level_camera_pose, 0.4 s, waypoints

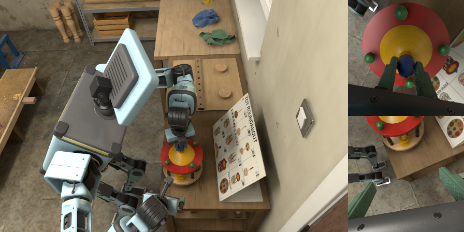R -86 934 367, 12 84 53, 97 1 -23, 110. L -32 969 601, 0 100 0, 96 0 28, 29. Base. Camera 1190, -5 78 62, 100 6 0
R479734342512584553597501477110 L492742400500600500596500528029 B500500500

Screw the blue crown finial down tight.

L492742401500600500596500528044
